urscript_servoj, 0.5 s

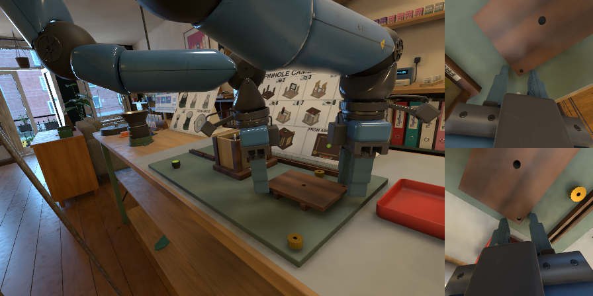R joints 1 20 62 3 -86 -137, 539 -215 38, -6 5 -100, 70 71 -1, 34. L joints -39 17 68 0 -81 -5, 440 -82 38, 4 -5 -100, -70 -71 0, 34. Torso joints 821. Base. Camera 147 -376 240, 55 78 -28, 79 -60 -11
servoj([0.0214, 0.3574, 1.0848, 0.0466, -1.4994, -2.3855]) # right
rq_move(163) # right
servoj([-0.6868, 0.2945, 1.1786, 0.0081, -1.4095, -0.0893]) # left
rq_move(163) # left
set_torso([0.821])
set_base([0.000, 0.000, 0.0000])

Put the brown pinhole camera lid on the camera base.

servoj([0.0130, 0.3506, 1.0688, 0.0472, -1.4748, -2.3782]) # right
servoj([-0.6894, 0.3206, 1.1183, 0.0082, -1.3739, -0.0872]) # left
set_base([0.000, 0.000, 0.0001])
